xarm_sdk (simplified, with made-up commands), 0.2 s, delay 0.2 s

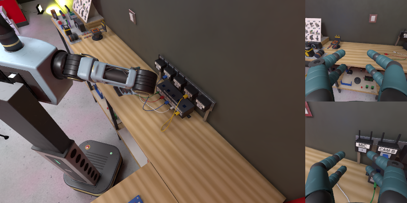R 423 -385 1075, 94 -28 -21, -29 -96 0, 44, tips 19 -30 131, 19 30 131, -19 30 131, -19 -30 131. L 397 362 1168, 83 -52 -21, -53 -85 0, 44, tips 19 30 131, 19 -30 131, -19 -30 131, -19 30 131. Base. Camera -380 -666 1852, 60 16 -79, 25 -97 0
right.set_servo_cartesian([422.8, -384.8, 1075.3, 179.9, -78.0, -16.5])
right.set_gripper_position(338)
right.move_thumb(18.6, -30.3, 131.4)
right.move_index(18.6, 30.4, 131.1)
right.move_middle(-18.6, 29.6, 130.9)
right.move_ring(-18.6, -29.9, 131.0)
left.set_servo_cartesian([396.9, 362.3, 1168.1, 179.3, -77.9, -31.6])
left.set_gripper_position(338)
left.move_thumb(18.9, 30.2, 130.8)
left.move_index(18.6, -30.4, 131.0)
left.move_middle(-18.6, -30.2, 131.3)
left.move_ring(-18.6, 30.2, 130.9)
base.move(0.0, 0.0, 0.0)

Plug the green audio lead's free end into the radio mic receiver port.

right.set_servo_cartesian([439.8, -287.3, 1057.9, 180.1, -78.1, 3.0])
right.set_gripper_position(336)
right.move_thumb(18.6, -30.1, 131.3)
right.move_index(18.6, 30.1, 131.1)
right.move_middle(-18.6, 30.2, 130.8)
right.move_ring(-18.6, -30.2, 130.9)
left.set_servo_cartesian([396.6, 362.4, 1168.2, 179.4, -77.9, -31.7])
left.move_thumb(18.9, 30.6, 131.1)
left.move_index(18.6, -30.6, 130.9)
left.move_middle(-18.6, -30.2, 131.4)
left.move_ring(-18.6, 30.1, 131.0)
base.move(0.1, -0.1, 0.0)
